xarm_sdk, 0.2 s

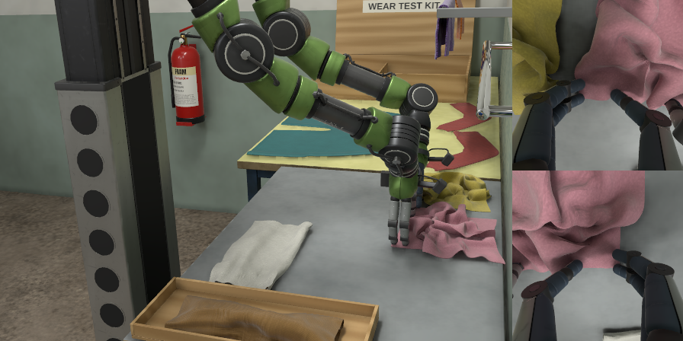R 507 47 821, 0 1 -100, -4 -100 -1, 42, tips 0 -30 145, 12 29 147, -12 29 146. L 515 192 822, 0 -1 -100, 3 -100 1, 35, tips 0 27 145, 12 -26 147, -12 -26 147. Base. Camera 628 -1185 1405, -32 89 -34, 95 32 -5
right.set_servo_cartesian([507.4, 46.6, 820.9, -179.7, 0.1, -2.4])
right.set_gripper_position(280)
right.move_thumb(0.0, -29.8, 145.4)
right.move_index(11.5, 28.6, 146.8)
right.move_middle(-11.5, 29.0, 146.3)
left.set_servo_cartesian([515.1, 191.9, 821.9, 179.4, 0.0, 1.8])
left.set_gripper_position(239)
left.move_thumb(0.0, 26.9, 145.4)
left.move_index(11.5, -25.5, 146.7)
left.move_middle(-11.5, -25.8, 146.6)
base.move(0.0, 0.0, 0.0)

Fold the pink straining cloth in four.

right.set_servo_cartesian([507.8, 46.7, 819.4, -179.7, 0.1, -2.4])
right.set_gripper_position(281)
right.move_thumb(0.0, -29.4, 145.4)
right.move_index(11.5, 28.4, 146.7)
right.move_middle(-11.5, 28.3, 146.2)
left.set_servo_cartesian([514.7, 191.4, 819.8, 179.4, 0.0, 1.8])
left.move_thumb(0.0, 26.7, 145.6)
left.move_index(11.5, -25.6, 146.8)
left.move_middle(-11.5, -24.9, 146.1)
base.move(0.2, 0.0, 0.0)
